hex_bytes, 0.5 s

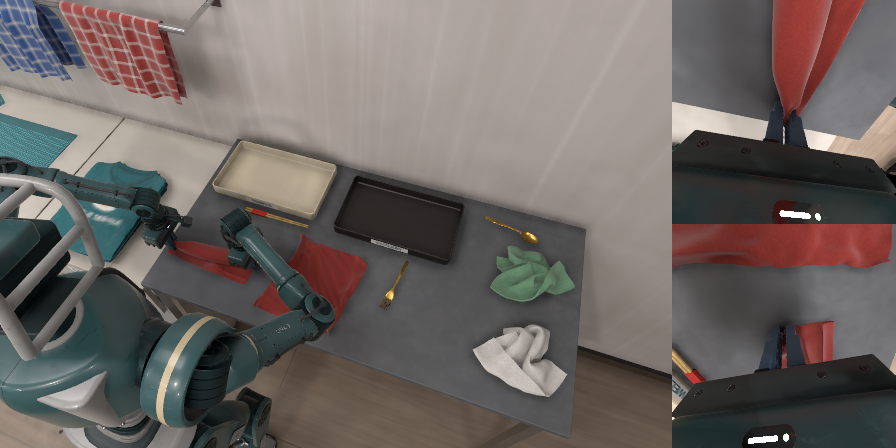R -268 1108 610, 1 100 1, -33 1 -94, 8. L -508 1107 676, 0 100 1, -33 1 -95, 5. Base. Camera 1122, -2 83 56, 100 3 0

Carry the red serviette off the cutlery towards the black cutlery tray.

7EB7FC78D800800800ED58197FD79A800800800F1E800800800
